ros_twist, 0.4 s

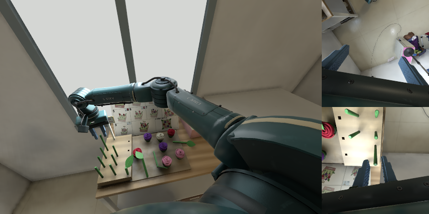R 549 -20 165, 0 0 -100, 17 99 0, 26. L 268 337 359, 0 -1 -100, -48 88 -1, 110. Base. Head -36 37. Camera 100 -50 595, 65 -46 -60, -58 -81 0

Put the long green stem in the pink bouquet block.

right_twist: {linear: {x: 0.000, y: -0.001, z: -0.038}, angular: {x: 0.00, y: 0.00, z: 0.00}}
right_gripper: {position: 0.026}
left_twist: {linear: {x: 0.000, y: 0.000, z: 0.000}, angular: {x: 0.00, y: 0.00, z: 0.00}}
left_gripper: {position: 0.110}
cmd_vel: {linear: {x: 0.000, y: 0.000}, angular: {z: 0.000}}
head: {pan: 0.00, tilt: 0.00}
